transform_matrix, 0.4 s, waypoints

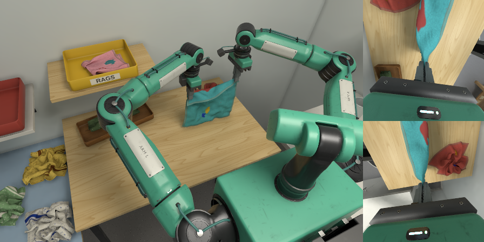R 608 -204 251, 1 0 -100, 100 0 1, 2. L 611 21 217, -1 0 -100, -100 -1 1, 3. Base. Camera -93 360 921, 62 -26 -74, -39 -92 1
right matrix: 0.004 1.000 0.006 0.608 1.000 -0.004 -0.002 -0.204 -0.002 0.006 -1.000 0.251; gripper: 0.002
left matrix: 0.005 -1.000 -0.008 0.611 -1.000 -0.005 -0.002 0.021 0.002 0.008 -1.000 0.217; gripper: 0.003
base: 0.000 0.000 0.000

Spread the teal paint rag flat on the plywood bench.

right matrix: 0.005 1.000 0.006 0.585 1.000 -0.005 -0.001 -0.203 -0.001 0.006 -1.000 0.225; gripper: 0.000
left matrix: 0.005 -1.000 -0.009 0.593 -1.000 -0.005 0.000 0.026 0.000 0.009 -1.000 0.192; gripper: 0.001
